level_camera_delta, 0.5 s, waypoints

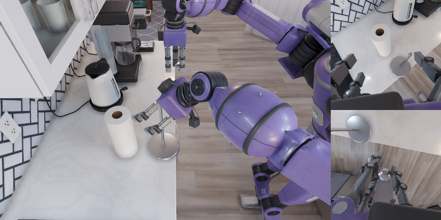R 20 514 750, 0 100 0, 5 0 100, 29. L -61 507 494, -60 70 39, 50 -6 87, 128. Camera 828, -3 72 69, 100 4 0

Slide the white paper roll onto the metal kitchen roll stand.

R500500500500500500496 L410532529510515528500
